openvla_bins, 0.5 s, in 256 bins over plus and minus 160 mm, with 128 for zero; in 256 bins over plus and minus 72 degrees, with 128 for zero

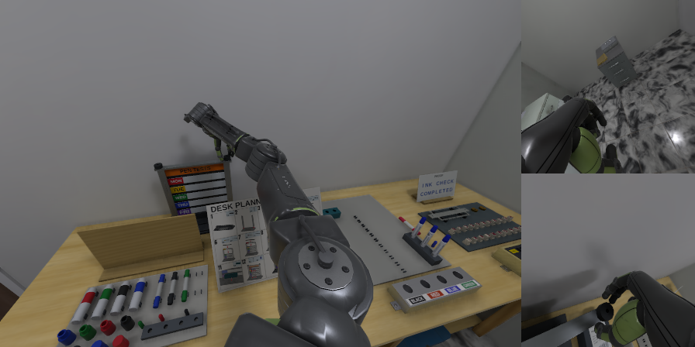R -146 -75 797, 2 85 52, 56 -44 70, 39, tips 15 20 124, 24 74 126, 6 74 125, -10 41 64, -22 40 57. L -683 492 -178, 3 85 53, 90 -25 35, 19, tips 17 -23 106, 17 -71 108, 6 -44 74, -10 -40 66, -21 -39 60. Base. Head -66 31. Camera 679, 0 -85 -52

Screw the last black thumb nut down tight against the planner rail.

129 128 128 126 50 80 102 128 128 128 128 127 128 128 128 128 128 127 129 128 128 129 128 128 128 128 128 128 52 128 128 128 128 128 128 128 128 128 128 128 128 128 128 128 128 128 128 128 128
